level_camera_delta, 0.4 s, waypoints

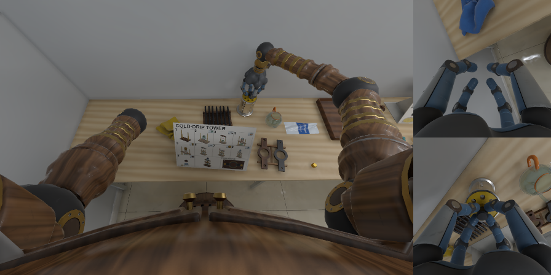R 278 774 702, 0 100 0, 0 0 -100, 23, tips 0 -21 178, 21 -1 178, 0 22 179, -21 -1 179. L -615 738 92, -32 87 36, 92 19 35, 38, tips 0 29 179, 29 0 179, 0 -29 179, -29 0 179. Base. Camera 950, 0 89 45, 100 0 0

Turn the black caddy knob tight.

R500500501501526500484t500515490i477501485m499475484r524501484 L500500500500500500500t500500500i500500500m500500500r500500500 B500500500
